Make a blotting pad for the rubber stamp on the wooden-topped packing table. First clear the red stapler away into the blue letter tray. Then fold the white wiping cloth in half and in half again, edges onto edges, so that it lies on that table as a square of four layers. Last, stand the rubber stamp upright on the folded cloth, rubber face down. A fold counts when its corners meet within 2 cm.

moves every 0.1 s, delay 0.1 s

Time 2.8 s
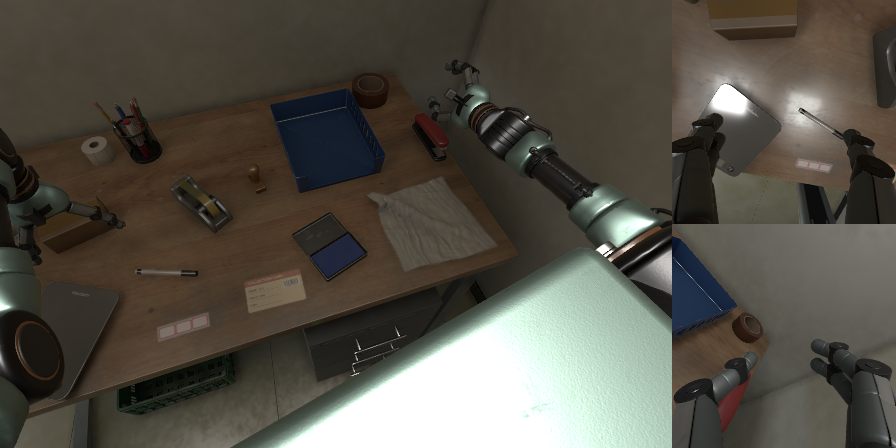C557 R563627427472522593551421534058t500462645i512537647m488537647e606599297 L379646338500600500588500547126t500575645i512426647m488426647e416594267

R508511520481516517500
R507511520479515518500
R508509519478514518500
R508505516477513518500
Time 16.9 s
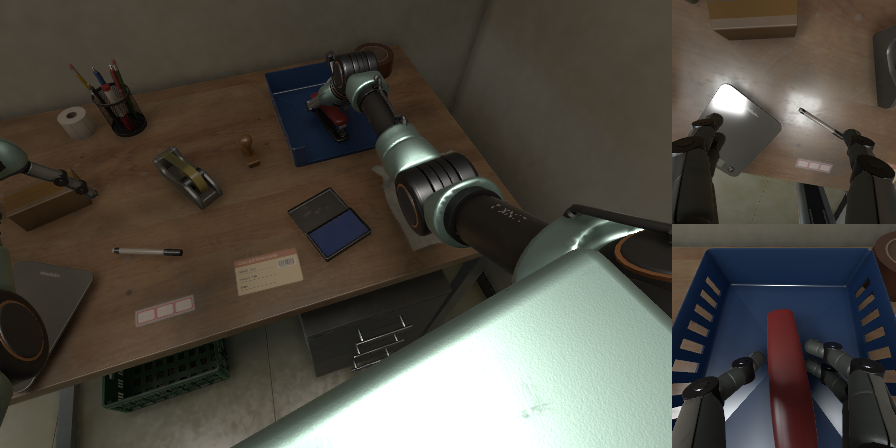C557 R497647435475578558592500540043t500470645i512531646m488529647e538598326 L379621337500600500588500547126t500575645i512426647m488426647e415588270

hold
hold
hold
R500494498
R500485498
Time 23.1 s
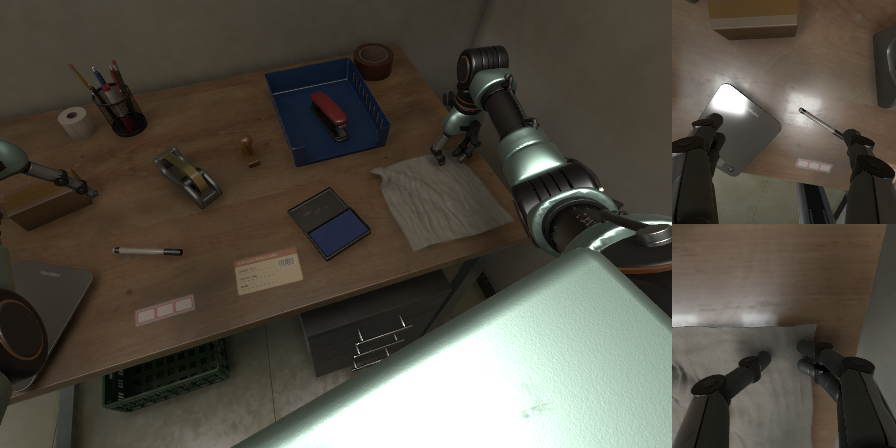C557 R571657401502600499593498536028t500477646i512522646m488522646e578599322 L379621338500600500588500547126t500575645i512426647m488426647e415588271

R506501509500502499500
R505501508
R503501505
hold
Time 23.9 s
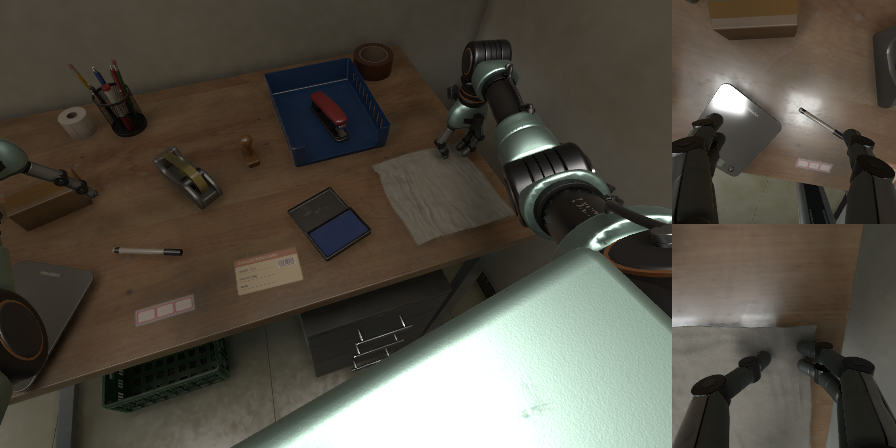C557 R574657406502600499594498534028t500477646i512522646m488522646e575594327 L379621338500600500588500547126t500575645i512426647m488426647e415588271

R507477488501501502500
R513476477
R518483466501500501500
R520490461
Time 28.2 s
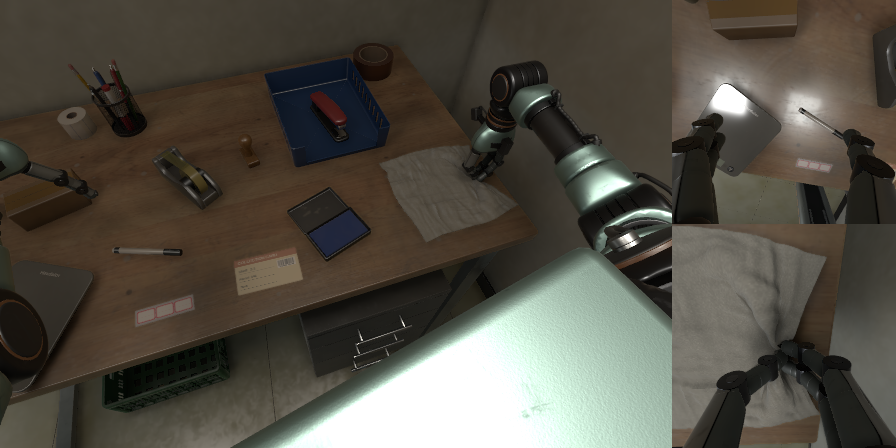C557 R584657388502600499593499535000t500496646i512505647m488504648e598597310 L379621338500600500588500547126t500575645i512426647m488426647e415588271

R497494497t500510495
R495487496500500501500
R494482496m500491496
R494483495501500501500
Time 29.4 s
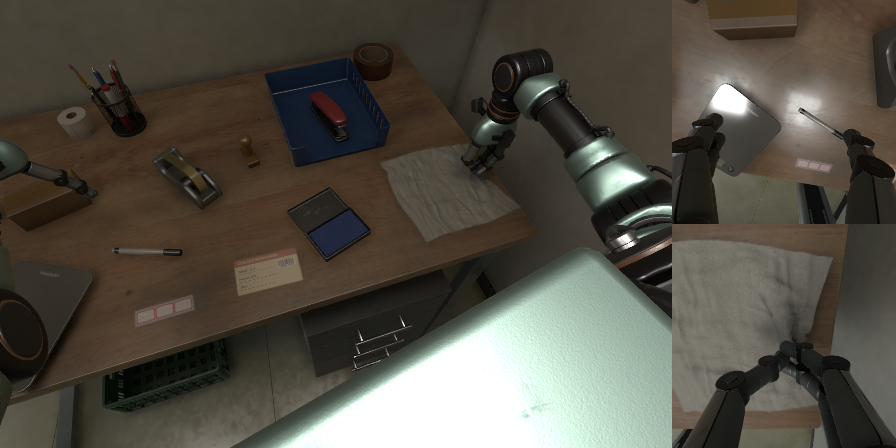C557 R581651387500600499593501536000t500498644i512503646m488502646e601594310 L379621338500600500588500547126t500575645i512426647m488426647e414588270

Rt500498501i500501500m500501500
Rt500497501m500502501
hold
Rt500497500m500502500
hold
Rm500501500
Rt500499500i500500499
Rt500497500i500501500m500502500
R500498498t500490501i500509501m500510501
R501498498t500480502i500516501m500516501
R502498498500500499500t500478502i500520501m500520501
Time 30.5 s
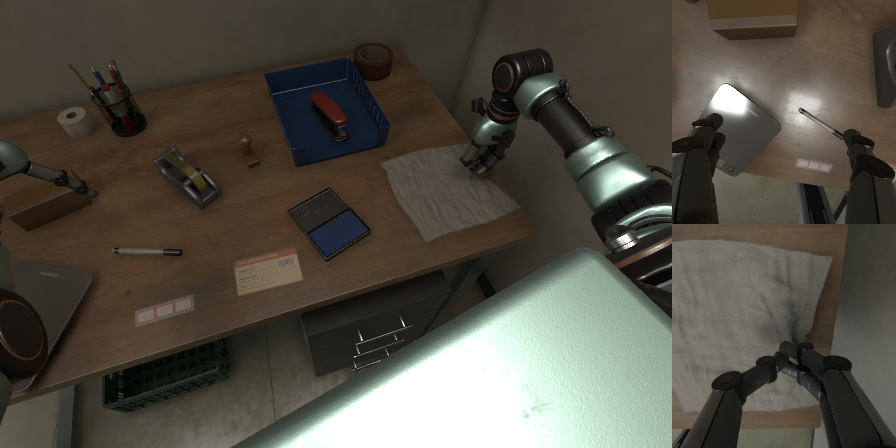C557 R581651386500600499593501536000t500495643i512505646m488504646e601594309 L379621338500600500588500547126t500575645i512426647m488426647e414588270

R503498498i500515501m500516501
R502498499t500493500m500509500
R503498499t500498500i500503500
R502498498500500499500m500501500
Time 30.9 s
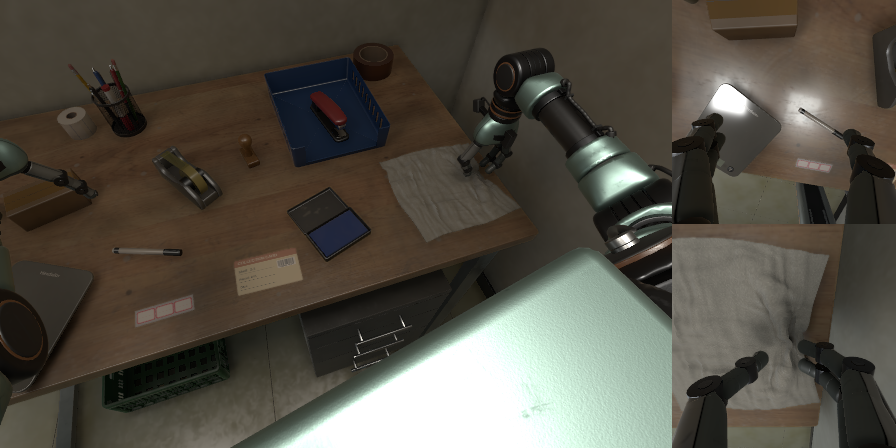C557 R582651386501600499593500536033t500474645i512524647m488524647e602594309 L379621338500600500588500547126t500575645i512426647m488426647e414588270

R503498498t500501500
hold
R502498498m500499500
R501498498500500499500i500499500
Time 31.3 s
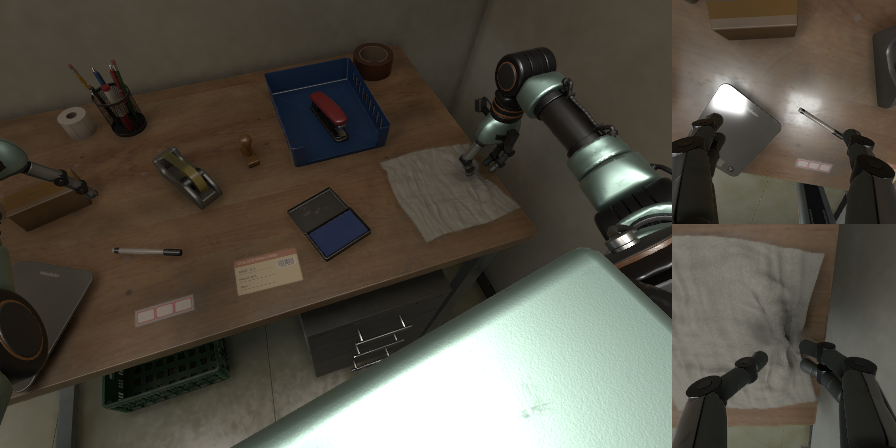C557 R583650386501600499593499536034t500474645i512525647m488525647e602594310 L379621338500600500588500547126t500575645i512426647m488426647e414588270

R501498498
hold
hold
R500503499t500502501i500497500m500497500
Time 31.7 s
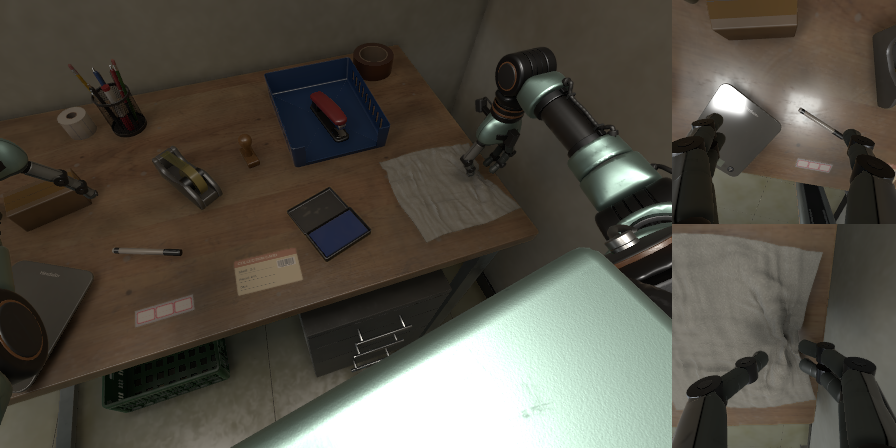C557 R584650386502600499593498536033t500474645i512524647m488524647e602593309 L379621338500600500588500547126t500575645i512426647m488426647e414588270

R500508500t500504501i500495500m500495500
R500511500t500505500m500495500
R500511500t500503499i500498499m500498499
R500510499t500506498i500495499m500495499
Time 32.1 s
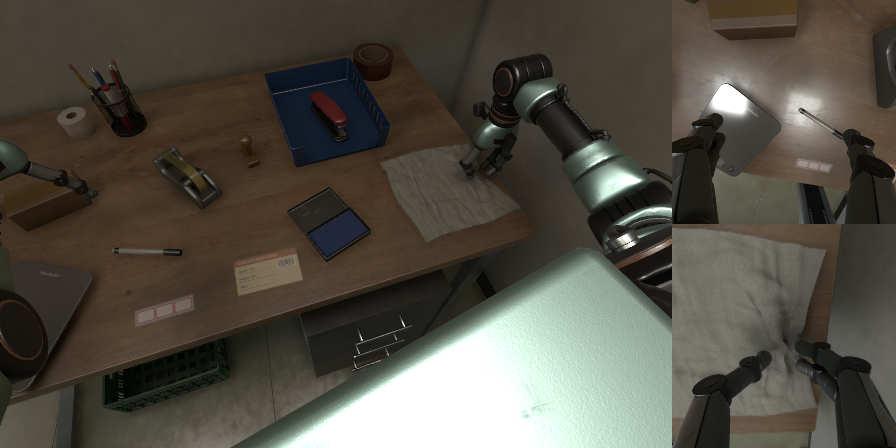C557 R584654387502600499593498536024t500478646i512520647m488520647e600595310 L379621338500600500588500547126t500575645i512426647m488426647e414588270

R499508499t500501500i500499500m500499500
R499505499i500501501
hold
Ri500502500
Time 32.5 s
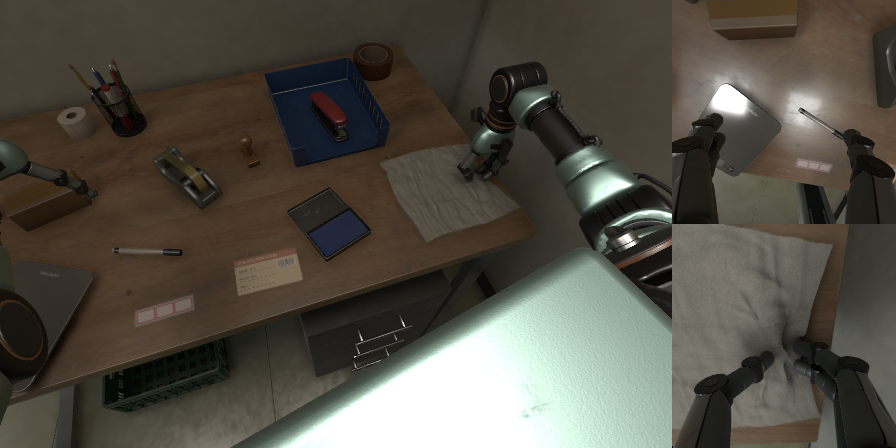C557 R584657387502600499593498536020t500481645i512518646m488518646e599597310 L379621338500600500588500547126t500575645i512426647m488426647e414588271

hold
Rt500503500i500496500m500496500
Rt500504500
Rm500495500
R499500498t500504500i500495500m500495500
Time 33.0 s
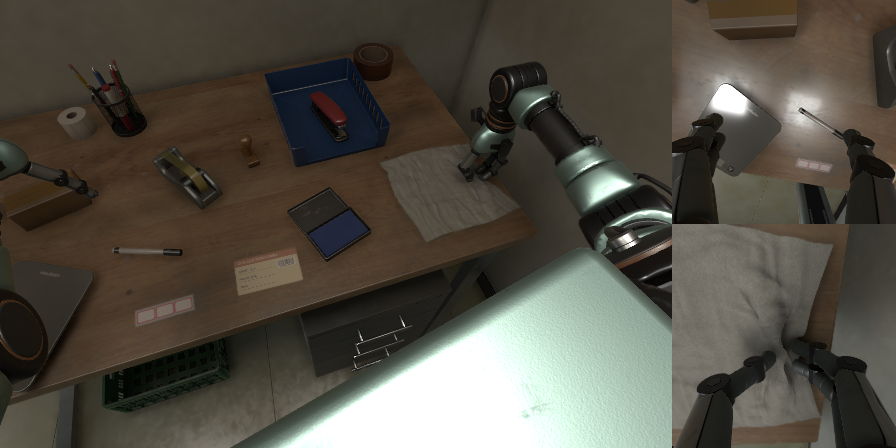C557 R584657387502600499593498536015t500483645i512515646m488515646e599597310 L379621338500600500588500547126t500575645i512426647m488426647e415588271

R498500497t500504500m500495500
R497499497i500496500m500495500
R497500497t500504500i500496500m500495500
Ri500496500m500495500
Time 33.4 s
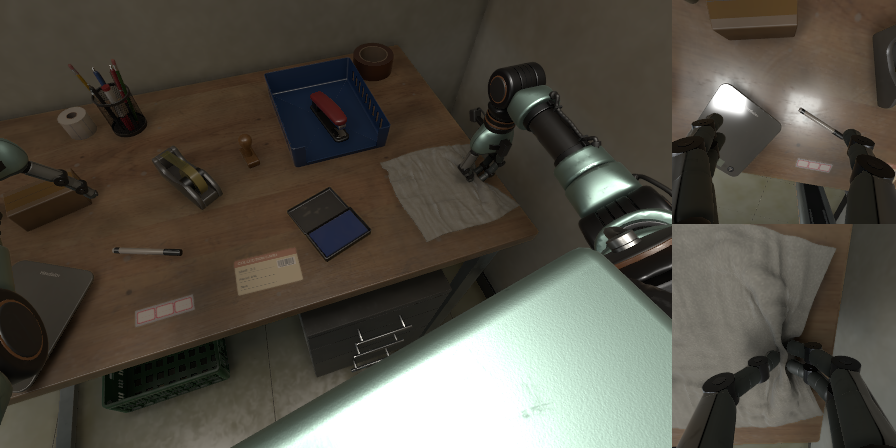C557 R583657387502600499593498536007t500487645i512511646m488510647e599597309 L379621338500600500588500547126t500575645i512426647m488426647e415588271

R498499497t500504501i500496500m500495500
R498499497i500496500m500495500
R498500498t500504500i500496500m500495500
R499500498t500505500i500496500m500494499
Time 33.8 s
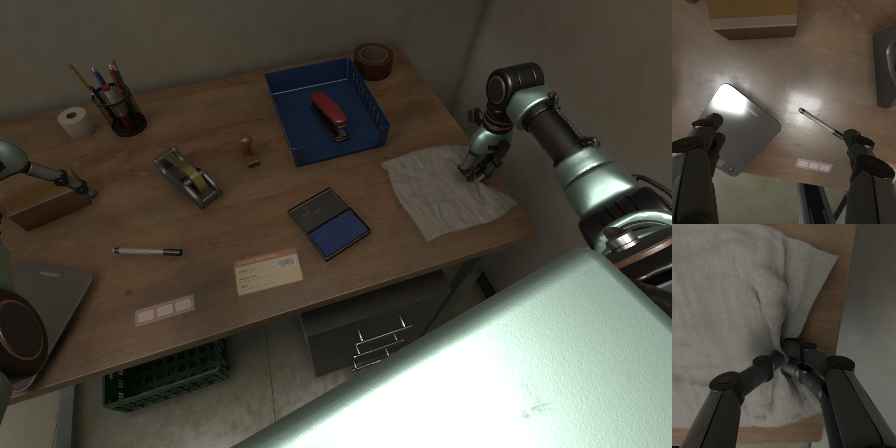C557 R582657387502600499593498536000t500492646i512506646m488505647e599597309 L379621338500600500588500547126t500575645i512426647m488426647e415588271

Rt500506500i500495500m500497499
Rt500501500i500494500m500498499
Rt500505497i500495498m500493497
Rt500509495i500493496m500489496
Rt500512494i500491495m500488495
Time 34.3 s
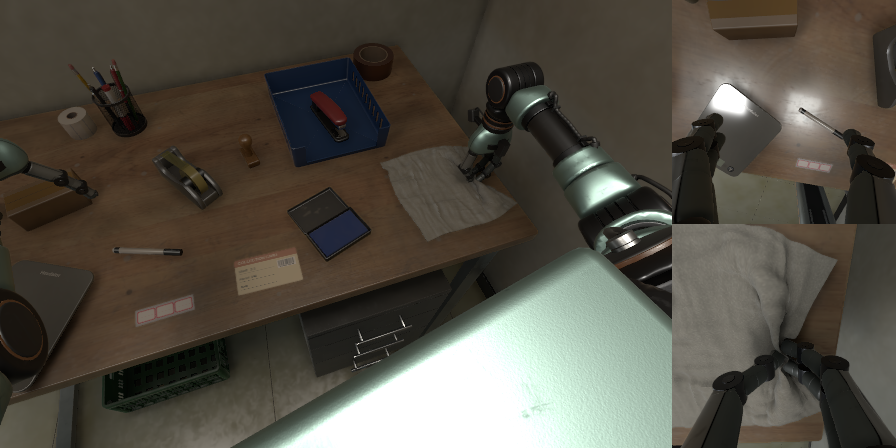C557 R582657387502600499593498536000t500492646i512505648m488505648e599597309 L379621338500600500588500547126t500575645i512426647m488426647e415588271

R499500498
R497495497500500501500t500512495
R494489496
R491483495501500501500
R488482494501500501500
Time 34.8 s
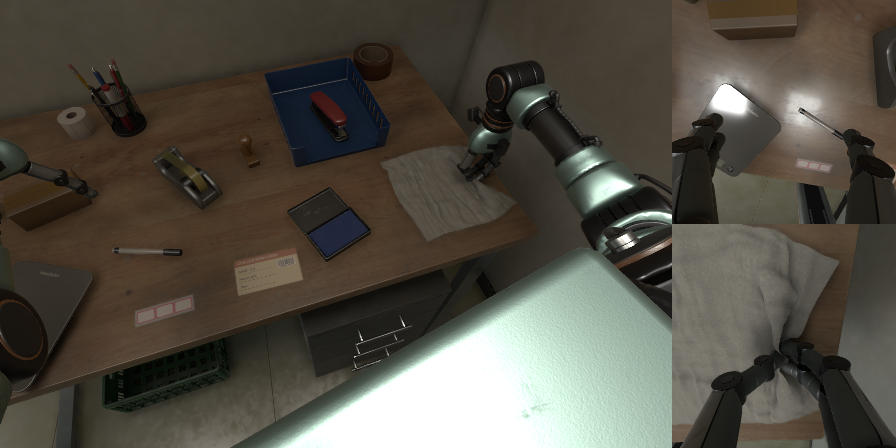C557 R581655386501600499593499536000t500492646i512505647m488505648e599597309 L379621338500600500588500547126t500575645i512426647m488426647e414588270

R483486492
R478492490500500501500
R475496489
R474498489
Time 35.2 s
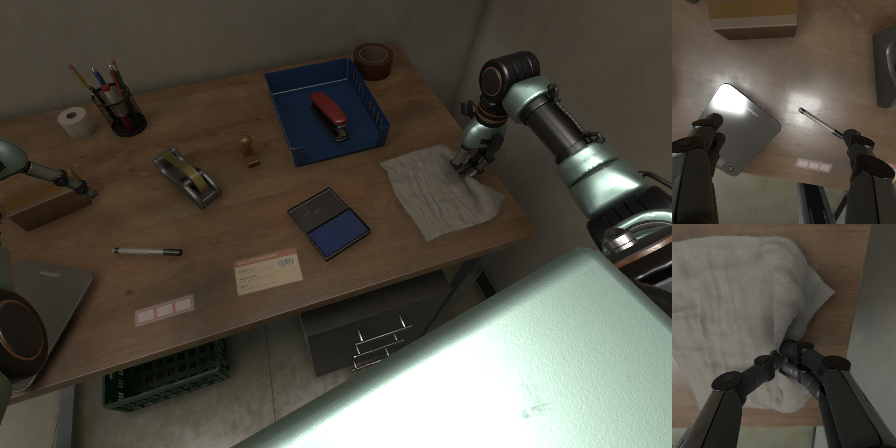C557 R575650384500600500593500536000t500492646i512505647m488505648e600597308 L379621338500600500588500547126t500575645i512426647m488426647e414588271

R475500489
R476503489
R480505491
R483507492
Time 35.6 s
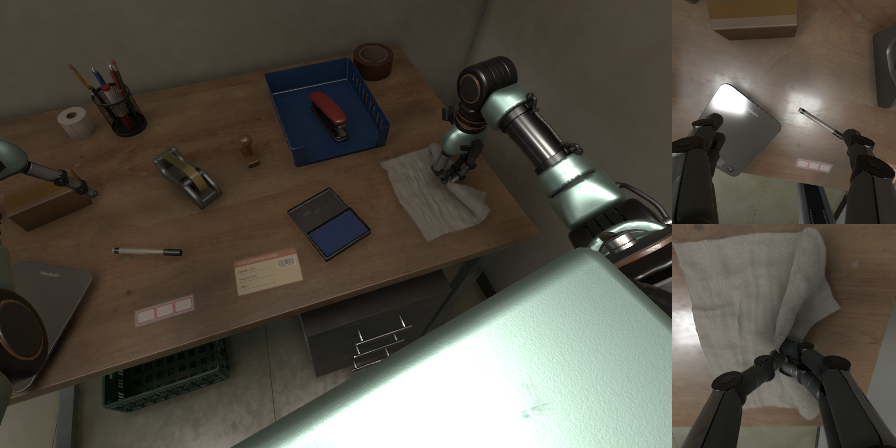C557 R563651379500600500593500536000t500492646i512505647m488505648e596602307 L379621338500600500588500547126t500575645i512426647m488426647e415588270

R487507494
R490506494
R493503496
hold
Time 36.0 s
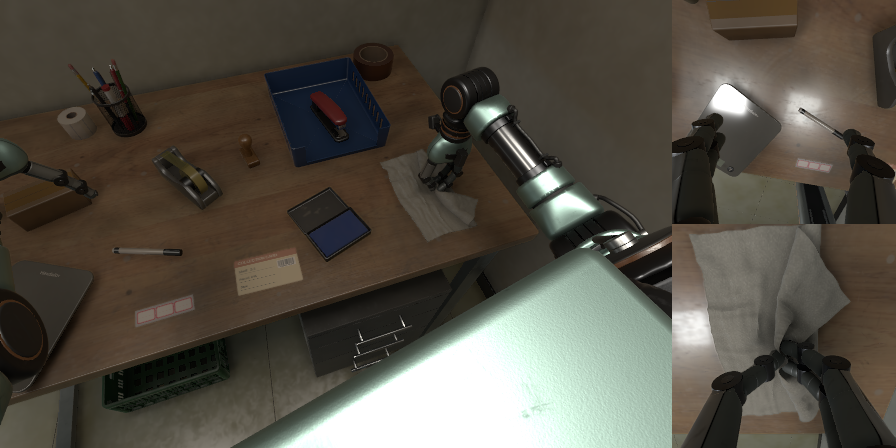C557 R557654377500600500593500536000t500492646i512505647m488505648e592606306 L379621338500600500588500547126t500575645i512426647m488426647e415588270

hold
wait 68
Rt500508497i500496498m500493497
Rt500491500i500512501m500511500
Rt500476500i500525500m500525500
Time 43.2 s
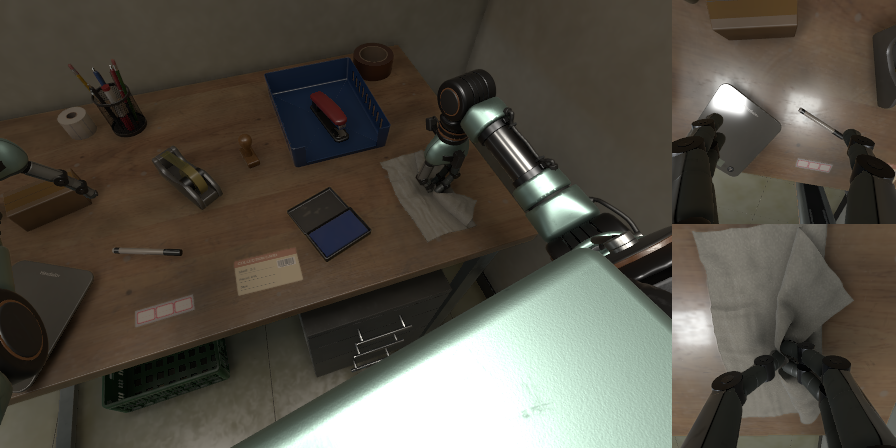C557 R557654377500600499593500536000t500492646i512505647m488505648e591607306 L379621338500600500588500547126t500575645i512426647m488426647e415588270

Rt500470500i500530500m500530499
Rt500476499m500522499
Rt500485499i500517499m500518499
hold
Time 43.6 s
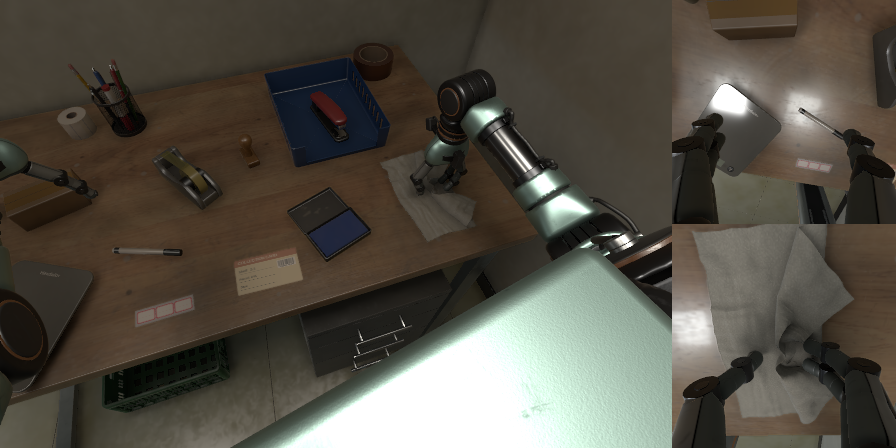C557 R557654377500600499593500536050t500465646i512532647m488531647e591607306 L379621338500600500588500547126t500575645i512426647m488426647e415588270

hold
hold
Rt500499500m500501500
hold
hold
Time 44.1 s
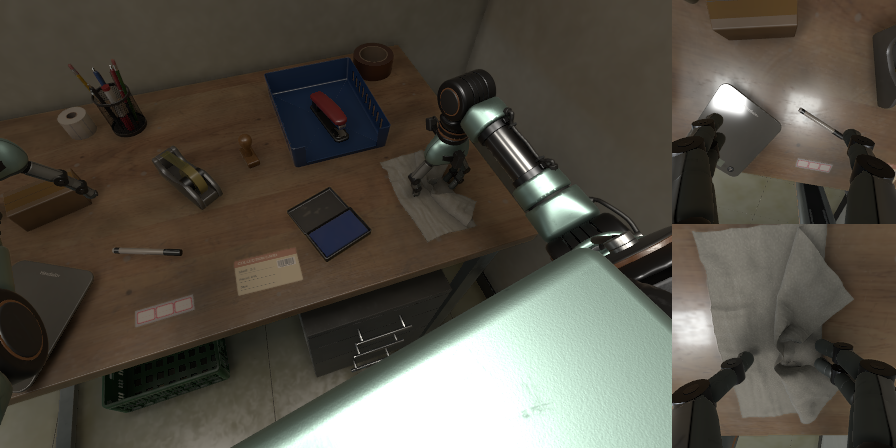C557 R557654377500600499593500536068t500457646i512542647m488542647e591607306 L379621338500600500588500547126t500575645i512426647m488426647e415588270

R500496498
R500492498
R500488497
R501485495
R503487490
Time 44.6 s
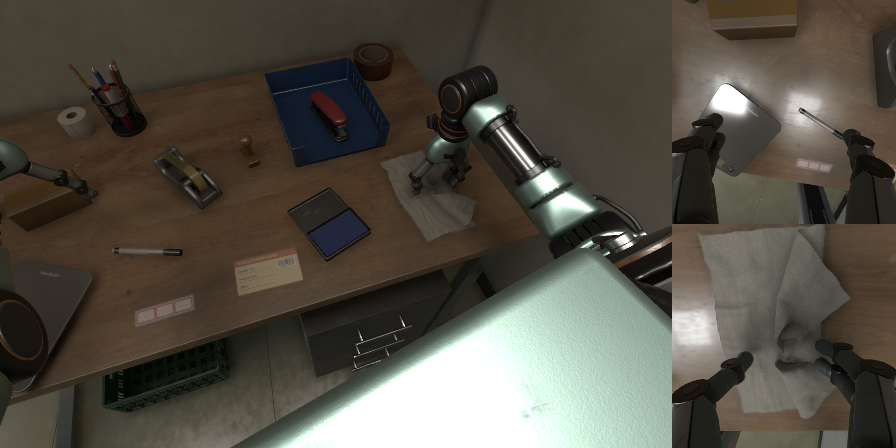C557 R557652376500600500593500536068t500457646i512542647m488542647e592606306 L379621338500600500588500547126t500575645i512426647m488426647e415588270

R506490483
R508492479
R509493476
R508494477
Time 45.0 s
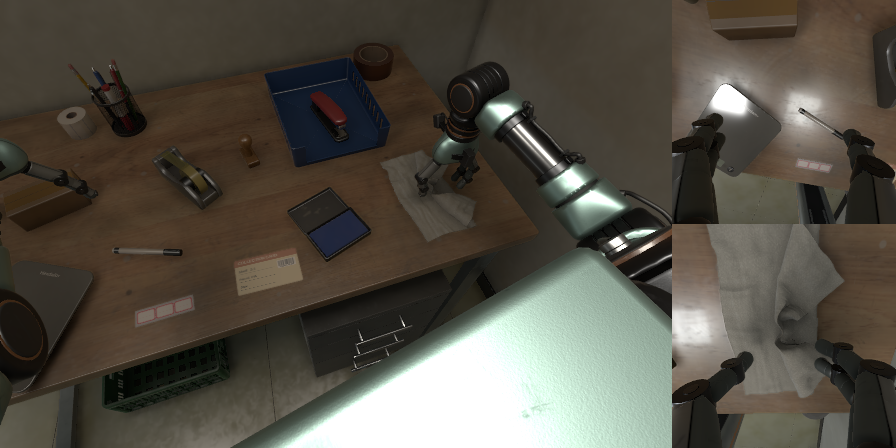C557 R559648371500600500593500536068t500457646i512542647m488542647e600601303 L379621338500600500588500547126t500575645i512426647m488426647e415588270

R507495480
R505496486
R502498493
hold
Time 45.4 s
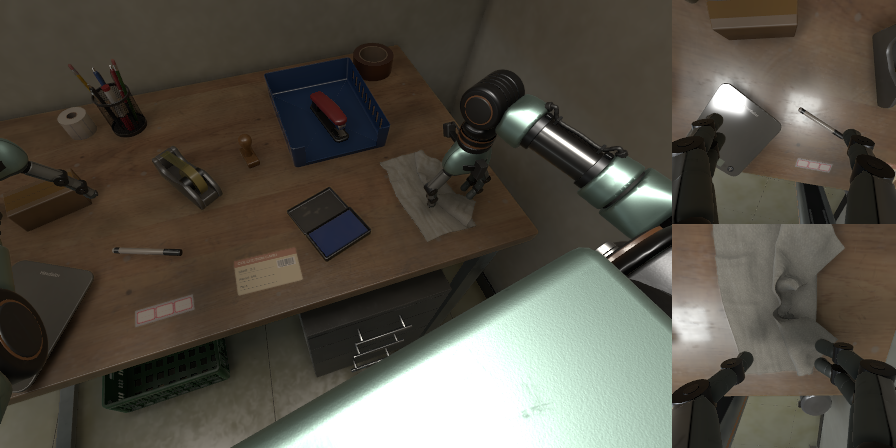C557 R562646363500600500593500536068t500457646i512542647m488542647e611591301 L379621338500600500588500547126t500575645i512426647m488426647e414588271

hold
hold
R502499499500496500500t500508500i500492500m500492500
R505499500500490500500t500512500i500488500m500488500
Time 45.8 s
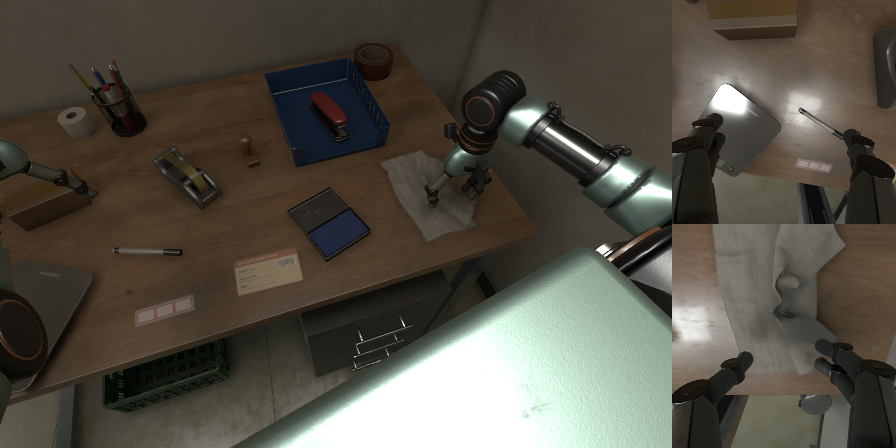C557 R562646363500600499593500536068t500457646i512542647m488542647e611590300 L379621338500600500588500547126t500575645i512426647m488426647e414588270

R508500502500482500500t500512500i500488500m500488500
R510501504500476500500t500512500i500488500m500488500
R511502505500472500500t500503499i500498499m500498499
R512503505500470500500t500506499i500495499m500495499
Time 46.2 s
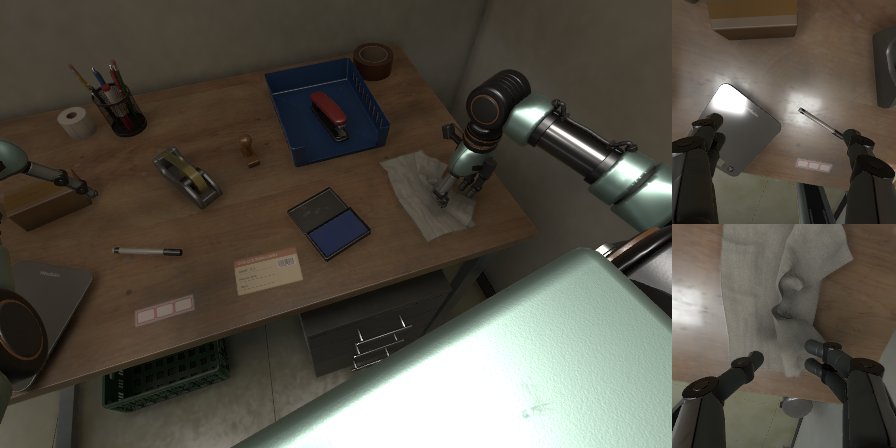C557 R565647364500600499582501557041t500471646i512529647m488529647e613588301 L379621338500600500588500547126t500575645i512426647m488426647e414588271

R513502505500470500500t500501500i500499500m500499500
R513502505501470500500t500504500i500497500m500496500
R513502504501469500500t500502500
R512502504500470500500m500499500
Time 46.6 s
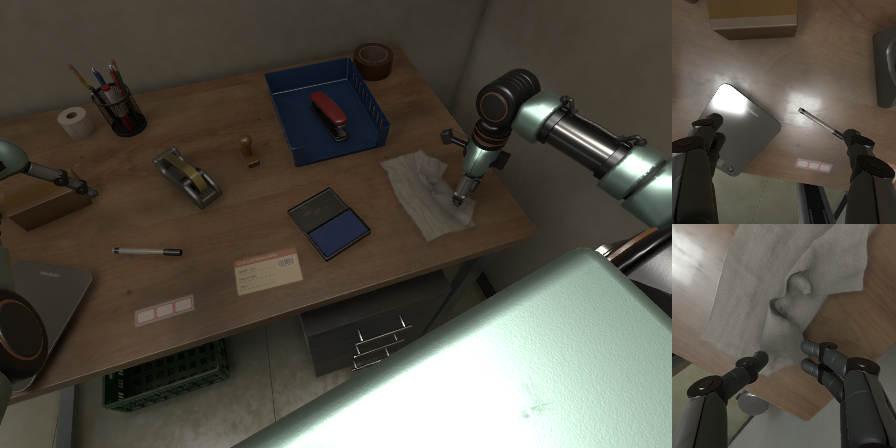C557 R570648367500600499551500586034t500475645i512526646m488526646e614585301 L379621338500600500588500547126t500575645i512426647m488426647e414588270

R511501505500471500500t500505499i500496499m500496499
R510501504500474500500t500501500i500500501m500499500
R508500502500481500500t500503500i500498500m500497500
R505500501500488500500t500498501i500500501m500500501
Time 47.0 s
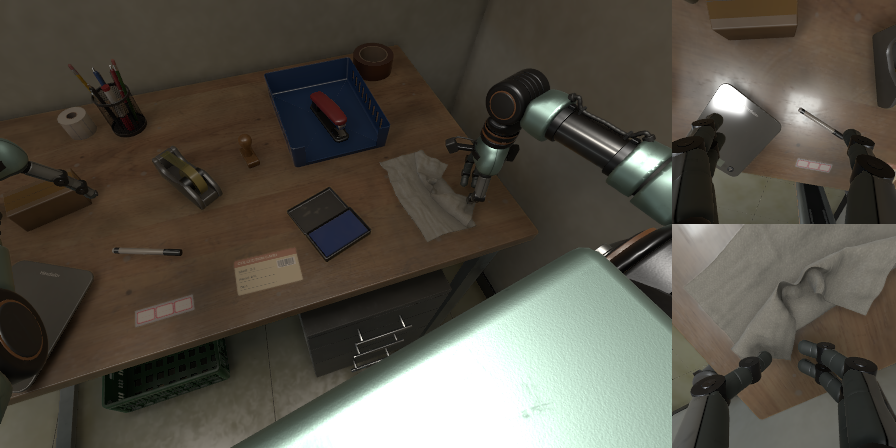C557 R575650370500600499511501599027t500478645i512523646m488523646e615584301 L379621338500600500588500547126t500575645i512426647m488426647e414588270

R502499500500493500500
R501499499m500501500
R500499498501499500500
R500499498t500499500
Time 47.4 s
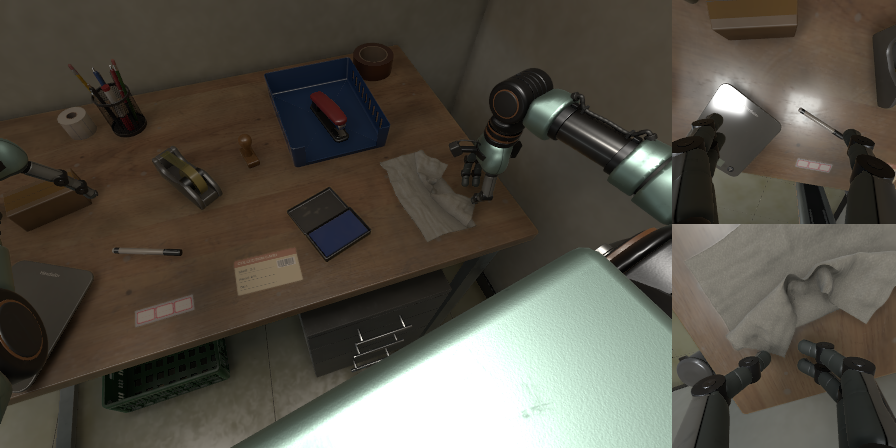C557 R576650371500600499499501600029t500477646i512523647m488523647e615584302 L379621338500600500588500547126t500575645i512426647m488426647e414588271

R500498498
hold
R500499498t500496500i500503500m500504500
R500503498500500499500i500504500
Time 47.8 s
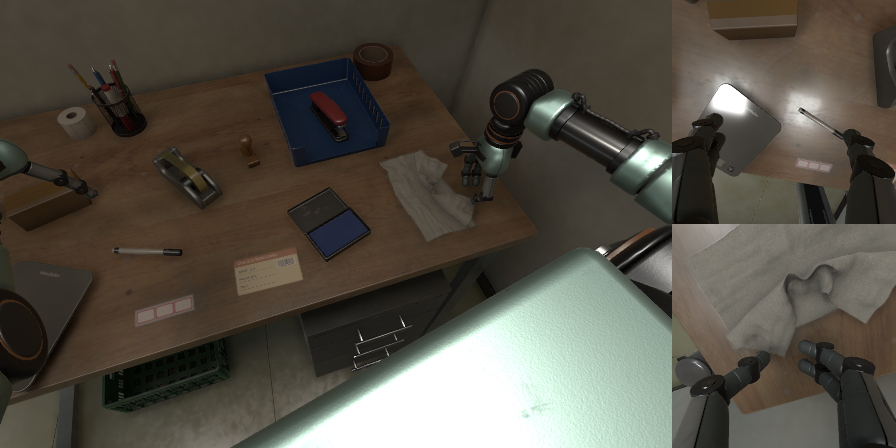C557 R576650371500600500499500600030t500476646i512523647m488523646e615583301 L379621338500600500588500547126t500575645i512426647m488426647e414588271

R500508497
R500510497501500499500
R501510497
R501510497501500499500
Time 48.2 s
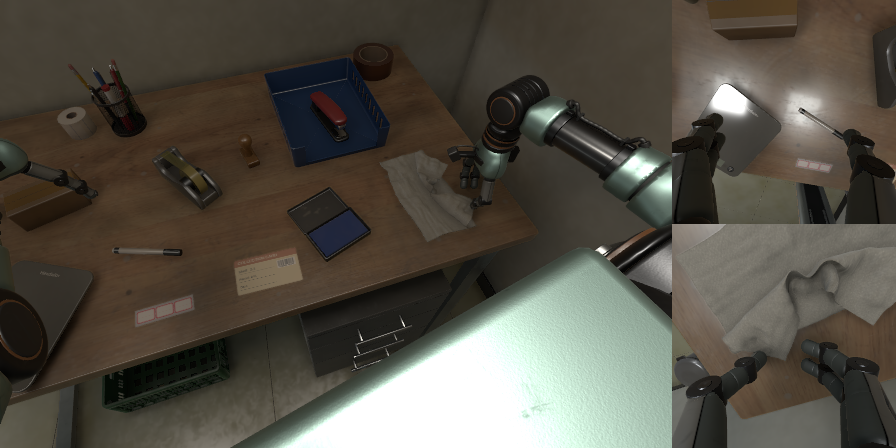C557 R576653370501600500499500600037t500472646i512527647m488527647e614586300 L379621338500600500588500547126t500575645i512426647m488426647e414588270

R501509497
R500505498
R500501498501500500500
hold
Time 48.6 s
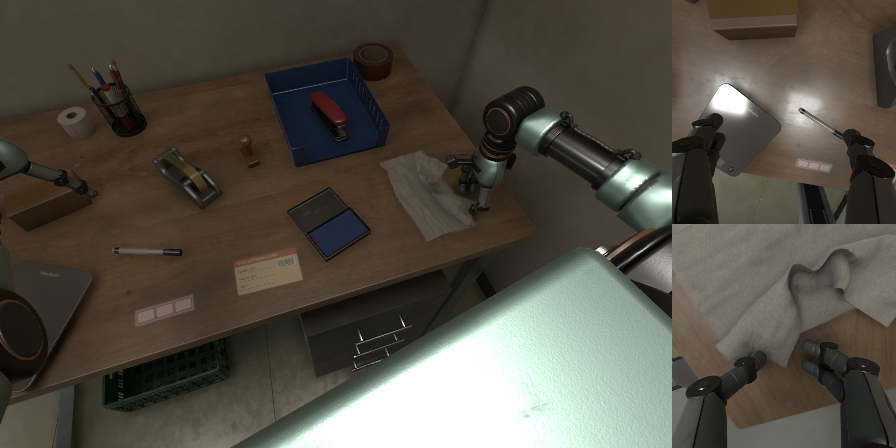C557 R577657370502600501499499600037t500472646i512527647m488527647e613589299 L379621338500600500588500547126t500575645i512426647m488426647e414588271

hold
Rt500504500i500495500m500496500
Rt500505500i500494500m500495500
Rt500505500i500494500m500495500
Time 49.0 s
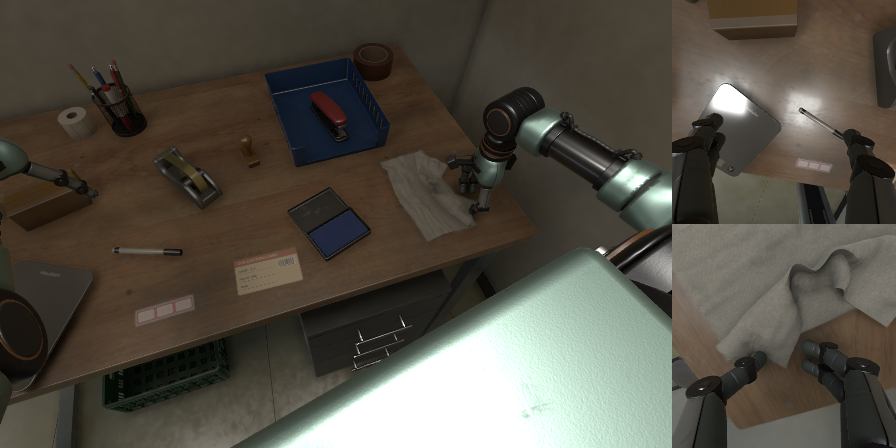C557 R577657370502600501499499600036t500473645i512526647m488526647e613589299 L379621338500600500588500547126t500575645i512426647m488426647e415588271

Rt500505500i500494500m500495500
Rt500505500i500494500m500495500
Rt500505500i500494500m500495500
Rt500504500i500494500m500495500
